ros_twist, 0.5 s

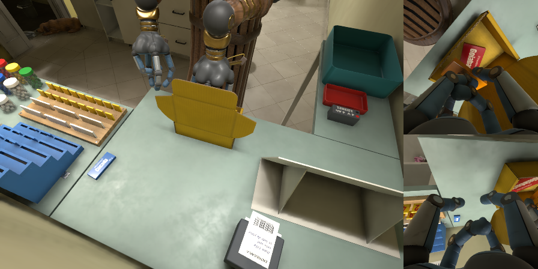R 411 108 930, 35 34 -87, 25 86 44, 55, tips 0 -32 179, 42 0 179, 0 42 179, 25 0 114. L 328 328 923, 11 5 -99, -43 90 0, 50, tips 0 18 181, -9 0 161, 0 -52 188, 25 0 114. Base. Camera 720 666 1463, -41 -40 -82, -70 71 1

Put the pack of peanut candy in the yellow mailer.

right_twist: {linear: {x: 0.000, y: 0.001, z: 0.000}, angular: {x: 0.00, y: 0.00, z: 0.00}}
right_gripper: {position: 0.055}
right_thumb: {thumb_x: 0.000, thumb_y: 0.000, thumb_z: 0.000}
right_index: {index_x: 0.000, index_y: 0.000, index_z: 0.000}
right_middle: {middle_x: 0.000, middle_y: 0.000, middle_z: 0.000}
right_ring: {ring_x: 0.000, ring_y: 0.000, ring_z: 0.000}
left_twist: {linear: {x: -0.001, y: 0.041, z: -0.140}, angular: {x: 0.00, y: 0.00, z: 0.00}}
left_gripper: {position: 0.036}
left_thumb: {thumb_x: 0.000, thumb_y: 0.000, thumb_z: 0.000}
left_index: {index_x: 0.000, index_y: 0.000, index_z: 0.000}
left_middle: {middle_x: 0.000, middle_y: 0.000, middle_z: 0.000}
left_ring: {ring_x: 0.000, ring_y: 0.000, ring_z: 0.000}
cmd_vel: {linear: {x: 0.000, y: 0.000}, angular: {z: 0.000}}
